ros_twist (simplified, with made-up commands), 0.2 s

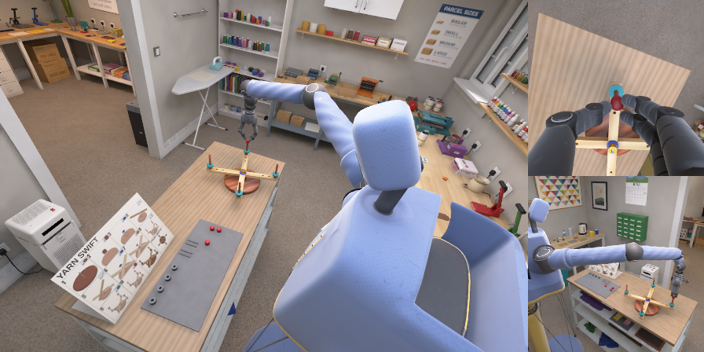R 943 -632 225, -2 -1 -100, -82 -57 2, 14, tips 0 -19 177, 15 18 178, -15 17 178. Base. Camera 89 475 1093, 40 -65 -65, -78 -61 13

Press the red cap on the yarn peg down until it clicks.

twist: {linear: {x: -0.004, y: -0.001, z: 0.023}, angular: {x: 0.03, y: -0.07, z: 0.00}}
gripper: {position: 0.006}
thumb: {thumb_x: 0.000, thumb_y: 0.014, thumb_z: 0.000}
index: {index_x: 0.000, index_y: -0.011, index_z: 0.000}
middle: {middle_x: 0.000, middle_y: -0.013, middle_z: 0.000}
cmd_vel: {linear: {x: 0.000, y: 0.000}, angular: {z: 0.00}}
